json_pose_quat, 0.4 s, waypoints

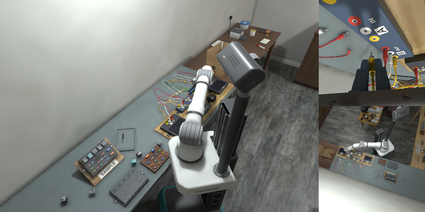R -111 -625 110, 68 7 -73, -21 97 -10, 9. Base. Camera 314 731 1279, -9 -73 -68, -99 16 -4
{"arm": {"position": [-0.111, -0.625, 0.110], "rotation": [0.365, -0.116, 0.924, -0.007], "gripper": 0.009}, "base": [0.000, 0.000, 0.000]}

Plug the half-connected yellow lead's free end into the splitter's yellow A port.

{"arm": {"position": [-0.100, -0.622, 0.091], "rotation": [0.375, -0.097, 0.921, 0.040], "gripper": 0.000}}
